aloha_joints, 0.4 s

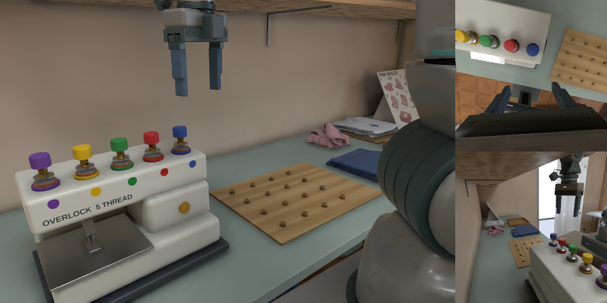R joints -53 3 -45 110 2 68 167, 443 69 346, 0 1 -100, 35 -94 0, 79. Torso joints 537. Base. Camera -44 329 418, 79 -51 -34, -55 -83 -2
[-0.930, 0.048, -0.780, 1.923, 0.042, 1.181, 2.918, 0.72, 0.537, 0.000, 0.000, 0.000]

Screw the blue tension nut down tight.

[-0.941, 0.010, -0.769, 1.932, 0.012, 1.203, 2.950, 0.72, 0.537, 0.000, 0.000, 0.000]
